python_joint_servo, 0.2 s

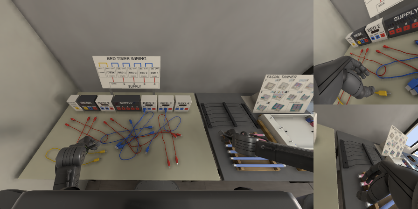R joints 78 87 -124 131 12 -64 124, 358 -379 133, 10 10 -99, 71 -71 0, 27, tips 13 19 104, 17 59 105, 3 59 105, -11 59 102, -23 62 91. L joints -31 10 18 137 3 -74 37, 321 341 122, 9 -10 -99, -76 -64 0, 26, tips 12 -20 104, 18 -59 105, 3 -59 105, -10 -60 102, -23 -61 92. Torso joints 840. Base. Head 0 50. Camera 128 1 706, 64 0 -77, 0 -100 0
right.servo_j([1.359, 1.522, -2.163, 2.287, 0.215, -1.124, 2.159])
right.gripper.move(0.027)
right.move_thumb(0.013, 0.019, 0.104)
right.move_index(0.017, 0.059, 0.105)
right.move_middle(0.003, 0.059, 0.105)
right.move_ring(-0.011, 0.059, 0.102)
right.move_little(-0.023, 0.062, 0.091)
left.servo_j([-0.534, 0.168, 0.320, 2.394, 0.050, -1.296, 0.645])
left.gripper.move(0.026)
left.move_thumb(0.012, -0.020, 0.104)
left.move_index(0.018, -0.059, 0.105)
left.move_middle(0.003, -0.059, 0.105)
left.move_ring(-0.010, -0.060, 0.102)
left.move_little(-0.023, -0.061, 0.092)
torso.move(0.840)
base.move(0.000, 0.000, 0.000)
head.move(0.001, 0.878)

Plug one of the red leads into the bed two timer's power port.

right.servo_j([1.360, 1.522, -2.162, 2.289, 0.217, -1.127, 2.158])
right.gripper.move(0.028)
right.move_thumb(0.013, 0.020, 0.104)
right.move_index(0.017, 0.060, 0.106)
right.move_middle(0.003, 0.060, 0.105)
right.move_little(-0.023, 0.061, 0.092)
left.servo_j([-0.505, 0.180, 0.308, 2.380, 0.043, -1.321, 0.665])
left.gripper.move(0.027)
left.move_thumb(0.013, -0.019, 0.104)
left.move_little(-0.023, -0.062, 0.092)
head.move(0.000, 0.878)
